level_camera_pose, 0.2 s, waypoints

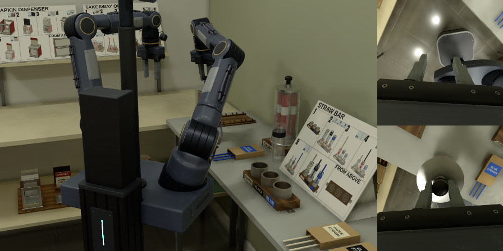R 74 517 2076, 11 99 13, 77 0 -64, 28. L -151 481 1975, 0 100 0, 78 0 -62, 48. Base. Camera 799, 0 33 94, 100 0 0
R518629769511599513577500436028 L462620744500600500578500438048 B500500500

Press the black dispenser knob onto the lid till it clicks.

R518631769511599513577500436000
